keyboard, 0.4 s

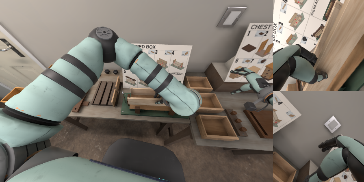R 443 332 279, 4 82 58, 6 -58 81, 81, tips 13 -10 103, 18 89 104, 3 90 105. L 96 418 235, -37 93 1, -7 -1 -100, 4, tips 12 -29 105, 18 -46 105, 3 -46 106. Base. Head 12 48. Camera 550, -2 81 58, 100 3 0

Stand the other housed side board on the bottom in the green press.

L> f35 s9 k1 x4
